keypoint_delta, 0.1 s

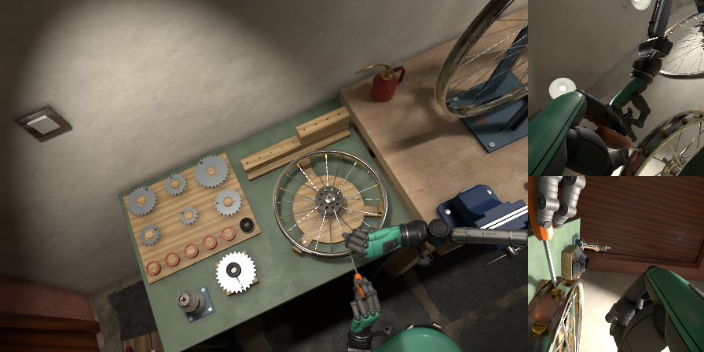R 102 1034 265, -76 42 50, -64 -31 -71, 0, tips 21 44 80, 18 46 124, 6 44 75, -10 40 66, -23 39 60. L 137 1126 154, -25 -24 94, -39 91 13, 11, tips 14 -32 124, 24 -58 125, 6 -58 125, -10 -43 56, -22 -41 51. Base. Camera 1181, -10 91 39, 99 11 0

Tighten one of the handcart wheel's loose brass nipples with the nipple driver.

R500500500t500500500i500501500m500500500r500500501l500500500 L499500501504490498498511502t504480493i498511496m500509496r500500500l500500500 B500500500
